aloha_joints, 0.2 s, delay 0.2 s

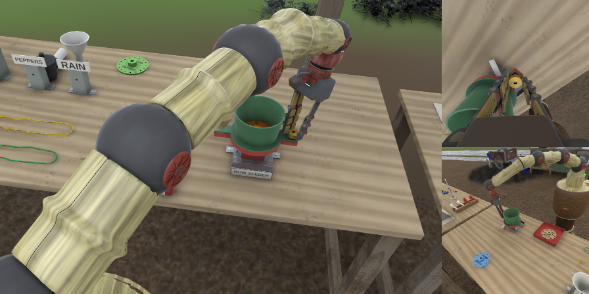R joints 35 65 10 38 3 79 15, 675 -437 115, -13 16 -98, -78 -62 1, 30. Torso joints 287. Camera -123 -202 829, 71 -3 -71, 2 -100 5
[0.617, 1.131, 0.172, 0.661, 0.056, 1.375, 0.266, 0.23, 0.287]

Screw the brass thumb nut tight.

[0.625, 1.125, 0.177, 0.669, 0.076, 1.364, 0.351, 0.19, 0.287]
